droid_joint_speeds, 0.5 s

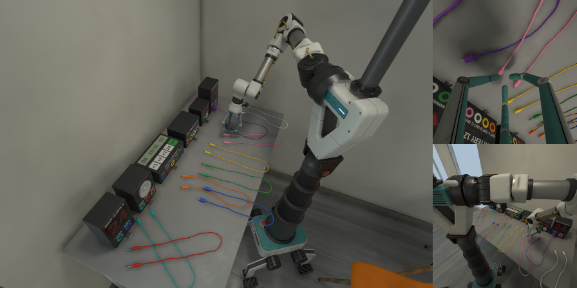R joints 62 105 -120 130 45 -35 -34, 241 -485 57, 17 6 -98, 19 98 10, 24, tips 0 -19 200, 16 9 199, -16 10 200. Torso joints 479. Base. Camera 576 497 1029, -18 -66 -73, -98 22 4

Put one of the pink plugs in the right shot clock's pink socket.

[-0.09, -0.23, -0.03, -0.14, -0.09, -0.12, 0.08, 0.86, 0.000, 0.000, 0.000, 0.000, 0.000, 0.000, 0.000, 0.000, 0.000, 0.000, 0.000, 0.000, 0.000]
